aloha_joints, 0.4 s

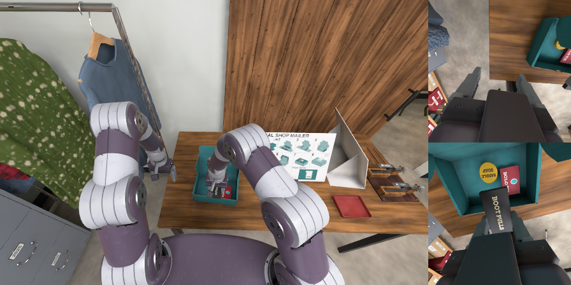R joints -33 38 28 92 -1 21 37, 390 21 148, 0 0 -100, -7 -100 0, 49. L joints 12 31 22 103 -2 26 -14, 413 270 201, -4 1 -100, -7 -100 0, 80. Torso joints 831. Base. Camera 21 7 905, 67 5 -74, 7 -100 0
[0.214, 0.533, 0.391, 1.803, -0.036, 0.454, -0.247, 0.85, -0.568, 0.666, 0.489, 1.611, -0.011, 0.375, 0.647, 0.52, 0.831, 0.000, 0.000, 0.000]

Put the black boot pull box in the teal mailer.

[0.214, 0.532, 0.391, 1.804, -0.035, 0.454, -0.248, 0.85, -0.629, 0.887, 0.369, 1.327, 0.005, 0.549, 0.692, 0.42, 0.831, 0.000, 0.000, 0.000]
